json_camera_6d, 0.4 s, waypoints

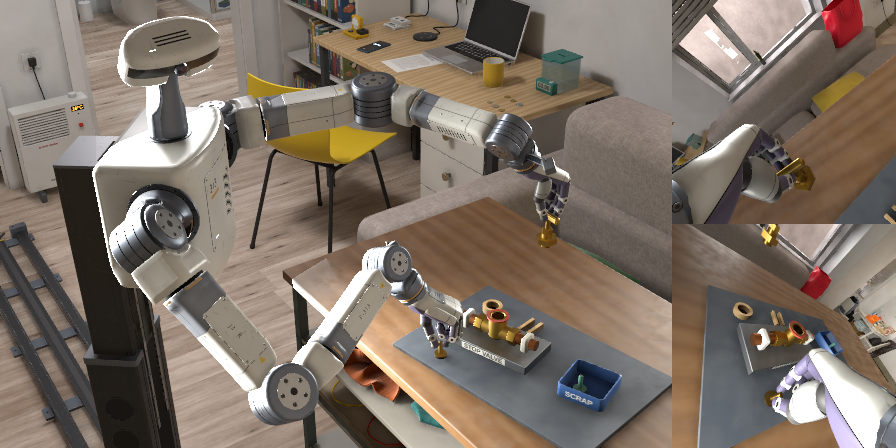R 208 231 1806, 5 87 50, 100 -5 -1, 0, tips 15 35 125, 16 55 126, 6 43 74, -10 40 66, -21 39 59. L 442 -21 1901, 5 87 50, -88 27 -39, 7, tips 15 -35 124, 21 -57 125, 4 -57 125, -12 -57 121, -28 -53 109. Base. Camera 1148, -4 -87 -49
{"right": {"position": [0.208, 0.231, 1.806], "rotation": [-0.022, -0.496, 0.868, 0.999, -0.052, -0.005], "gripper": 0.000, "thumb": [0.015, 0.035, 0.125], "index": [0.016, 0.055, 0.126], "middle": [0.006, 0.043, 0.074], "ring": [-0.010, 0.040, 0.066], "little": [-0.021, 0.039, 0.059]}, "left": {"position": [0.442, -0.021, 1.901], "rotation": [0.474, 0.417, -0.775, -0.879, 0.271, -0.392], "gripper": 0.007, "thumb": [0.015, -0.035, 0.124], "index": [0.021, -0.057, 0.125], "middle": [0.004, -0.057, 0.125], "ring": [-0.012, -0.057, 0.121], "little": [-0.028, -0.053, 0.109]}, "base": [0.000, 0.000, 0.000]}

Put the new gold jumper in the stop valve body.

{"right": {"position": [0.209, 0.214, 1.797], "rotation": [-0.022, -0.500, 0.866, 0.999, -0.051, -0.005], "gripper": 0.000, "thumb": [0.015, 0.039, 0.123], "index": [0.017, 0.051, 0.124], "middle": [0.006, 0.043, 0.070], "ring": [-0.010, 0.040, 0.063], "little": [-0.021, 0.039, 0.056]}, "left": {"position": [0.442, -0.021, 1.900], "rotation": [0.474, 0.417, -0.775, -0.879, 0.271, -0.392], "gripper": 0.000, "thumb": [0.016, -0.054, 0.117], "index": [0.020, -0.045, 0.121], "middle": [0.004, -0.051, 0.122], "ring": [-0.012, -0.056, 0.120], "little": [-0.028, -0.053, 0.109]}, "base": [0.000, 0.000, 0.000]}
